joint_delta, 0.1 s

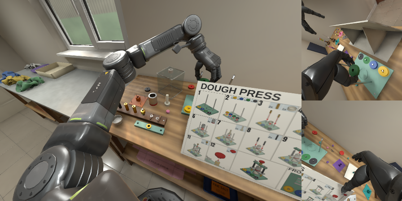R joints 128 36 -84 77 -89 85 -152, 587 -177 332, 0 0 -100, 96 26 0, 96, tips 15 -12 123, 21 106 124, 4 106 125, -13 107 122, -28 104 102. L joints 111 34 -84 65 124 -81 -68, 593 144 193, 17 -3 -98, 15 99 0, 37, tips 15 -19 124, 23 -71 125, 6 -72 125, -10 -43 56, -22 -42 51. Torso joints 194. Base. Head 40 36. Camera 135 56 463, 52 52 -67, 64 -77 -10

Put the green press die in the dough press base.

L460488484522505531454485t501484497i500508498m500507498r499500500l501501501 B500500500 E500500
